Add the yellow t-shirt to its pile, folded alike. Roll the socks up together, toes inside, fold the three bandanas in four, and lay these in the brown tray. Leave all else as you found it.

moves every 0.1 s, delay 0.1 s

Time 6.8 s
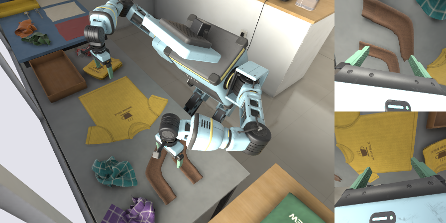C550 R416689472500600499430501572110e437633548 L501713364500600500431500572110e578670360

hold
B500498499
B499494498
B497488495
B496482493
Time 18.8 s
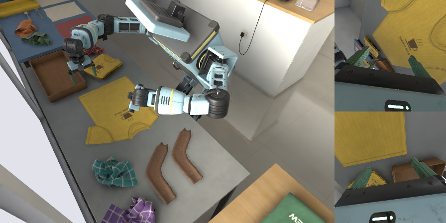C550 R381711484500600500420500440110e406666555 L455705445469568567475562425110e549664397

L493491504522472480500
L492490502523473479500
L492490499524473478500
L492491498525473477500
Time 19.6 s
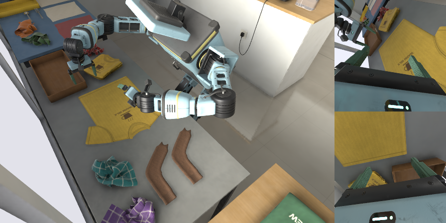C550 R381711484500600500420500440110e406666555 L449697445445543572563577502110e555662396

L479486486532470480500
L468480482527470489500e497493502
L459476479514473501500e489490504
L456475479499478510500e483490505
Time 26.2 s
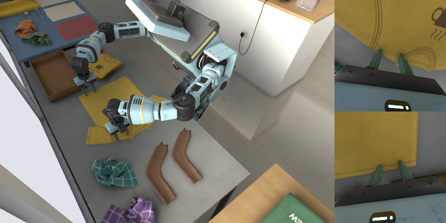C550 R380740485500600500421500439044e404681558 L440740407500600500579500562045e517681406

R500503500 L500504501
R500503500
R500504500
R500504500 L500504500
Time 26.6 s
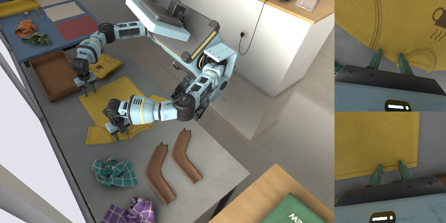C550 R380741485500600500421500439044e404681558 L440740408500600500579500562044e517681406

R500503500
R500503500
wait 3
R500504500
hold
hold
R500503500500500500495 L500503500500500500494
hold
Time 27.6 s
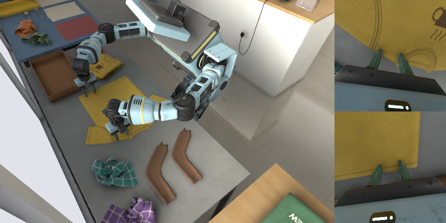C550 R380742485500600500421499439044e404682558 L440740408500600500579500562044e517681406

R499504500500500500497 L500504500
hold
R500503500500500500497 L500504500500500499494
hold
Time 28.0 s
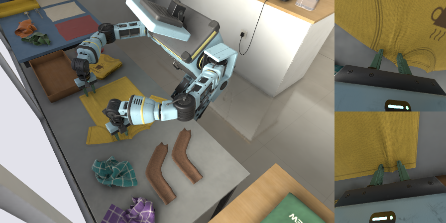C550 R380742485500600500421499439033e404682558 L440740408500600500579500562033e517681406

R499504500
hold
hold
hold
hold
hold
hold
hold
hold
hold
R499503500
hold
hold
R499504500
hold
hold
hold
hold
hold
hold
hold
hold
hold
hold
hold
hold
R499503500
hold
R499504500
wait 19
R499503500500500500494 L500504500500500500495
hold
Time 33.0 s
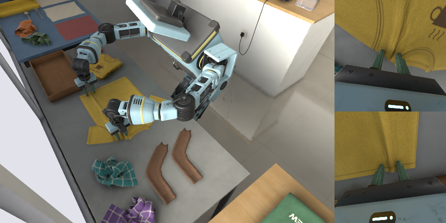C550 R380742485500600500421499439032e404682558 L440740408500600500579500562033e517681407

R499504500
L500504499500500500497
hold
hold
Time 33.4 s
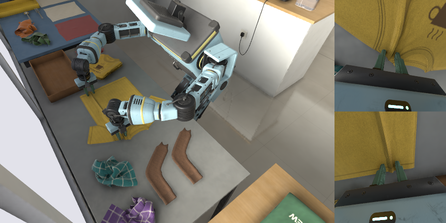C550 R380742485500600499421499439028e404682558 L440740408500600500579500562025e517681406

R500504500500500500494 L500504500500500499497
hold
L499504499500500500497
hold
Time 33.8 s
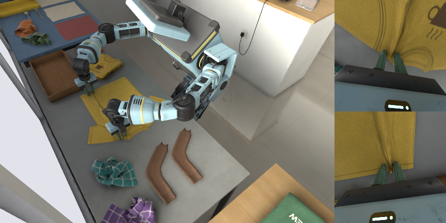C550 R380742485500600499421499439022e404682558 L440740408500600500579500562020e517681407

R499504500501500500495 L500504500500500500497
hold
R499503500500500500497 L500504499500500500497
L500504499500500499492
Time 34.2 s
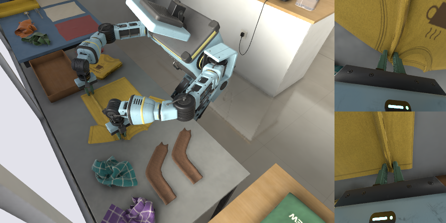C550 R380742485500600500421500439015e404682558 L440740408500600500579500561014e517681406

R499504500500500499496 L500504499500500499497
hold
L500504500
hold
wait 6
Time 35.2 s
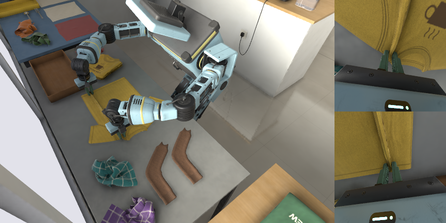C550 R380742485500600500421500438011e404682558 L440740408500600500579500562011e517681407

hold
hold
hold
hold
hold
hold
hold
hold
L500505500
hold
L500504500
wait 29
R500503500500500500497 L500504500500500500497
R500504500500500500504
R499504500 L500504499500500500497
hold
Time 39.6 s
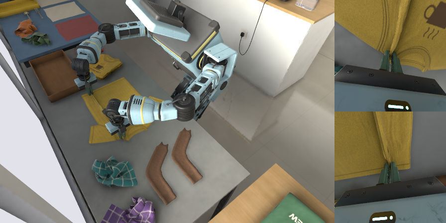C550 R380742485500600499421500438006e404682558 L440740408500600500579500561004e517681406

R499504500501500500490
hold
hold
L500505499
hold
L500504499
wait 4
R500501500 L500502499
R500498500 L500499499
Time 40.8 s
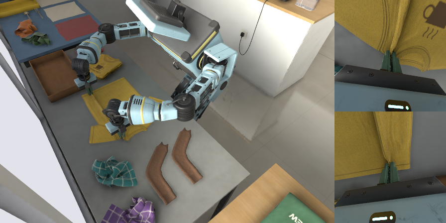C550 R380742485500600500421500438003e404682557 L440740408500600500579500561004e517681406

R499492501 L500493499
R499485501 L500485499
R499479501 L500478499
R499475501500501500500 L499475499
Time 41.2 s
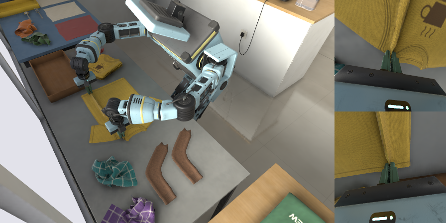C550 R380738485500600500421500438003e404680558 L440737407500600500579500561004e517680406

R499473500499501501500 L498473499499500501500
R498473500498500503500 L497473498498500502500
R498472499497500504500e500484505 L497472497497500503500e504484500
R497472498497500504500e501483505 L497472497497500504500e503482500
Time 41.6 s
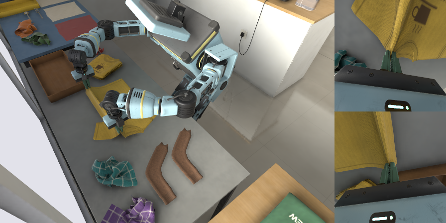C550 R379727485498600498421497439003e404676559 L439726407499600498579502561004e517675407

R496472498497500504500 L496472497496500505500
R495472497497500505500 L495472497496500505500
R495473496497500505500 L495472497497500504500
R495472496497500505500 L495472496497500504500
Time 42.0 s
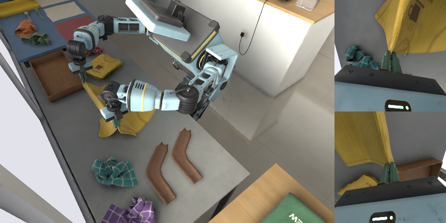C550 R378715484492599493421489439003e404669560 L438713406492599493578511561004e519668407

R495473496497500504500 L495473496496500505500
R494472496496500504500 L494472496496500505500
R494473495496500505500 L494472495497500505500
R493472495497500505500e504486498 L493473495497500504500
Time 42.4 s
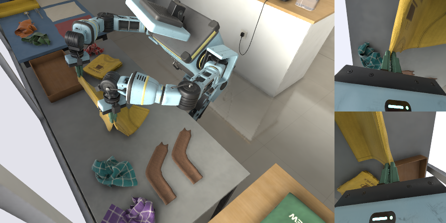C550 R375703482486598488422482440003e405664560 L435701404485598488578519560004e519663408

R494473495497500505500e504485497 L493474495496500504500
R493473495496500505500e504485498 L493473495496500505500
R492475495496500505500 L493474495497500505490
R492474494497500505500 L492473494497500505500
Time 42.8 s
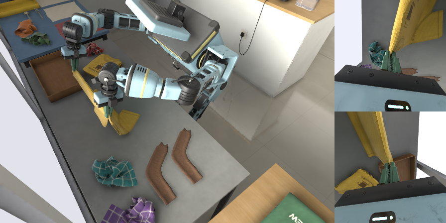C550 R372691480479596483424473441003e407658559 L433689402479596483576527559004e518658410

R491474493497500505500 L491474493496500504500e496485509
R491474492497500505500 L490474493496500504500
R490474492496500505500 L489474493496500505500
R489474492496500505500 L489475492496500505500
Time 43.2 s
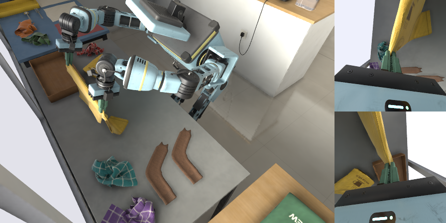C550 R369679477472594479426465443003e409654556 L429678399473594478574535557004e516652413

R488474491497500504500 L489475491497500505500
R488474491497500504500 L488475491497500505500
R488475491497500505500 L488475490496500504500
R488476491496500505500 L487476491496500504500
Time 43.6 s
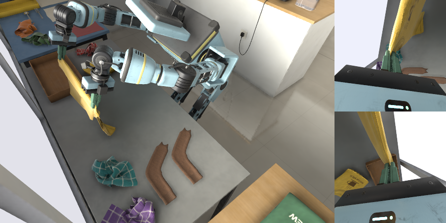C550 R364668473467591474428458445003e413649550 L424667395466591474571543556004e513648418

R489480491497500504500 L489480492497500504500
R491484493498500503500 L491485493497500503500
R494489495498500503500 L494489495498500502500
R496493497 L496493498499500502500
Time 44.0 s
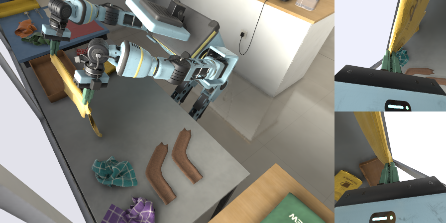C550 R359660469462588470431452446003e418645543 L419658391462587470569548553004e507645426

L498497499
hold
R500500500
hold
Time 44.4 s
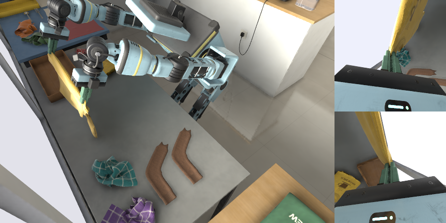C550 R358658469461587469431450447003e419645542 L418656391461587469568550553004e506644428

hold
hold
hold
hold
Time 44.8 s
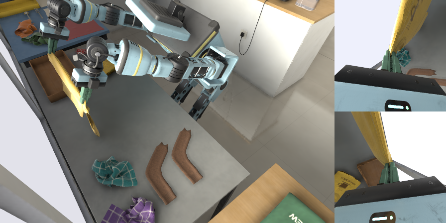C550 R358658469461587469431450447003e419645542 L418656391461587469569550553004e506644427

hold
hold
hold
hold
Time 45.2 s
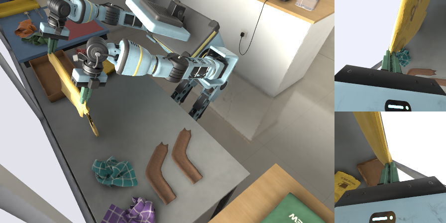C550 R358658469461587469431450447003e419645542 L418656391461587469569550553004e506644427

hold
hold
hold
hold
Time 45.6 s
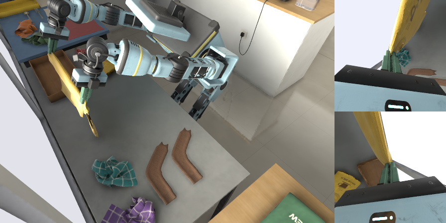C550 R358658469461587469431450447003e419645542 L418656391461587469569550553004e506644427

hold
hold
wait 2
R502500500 L502500500
R505502500 L505501500
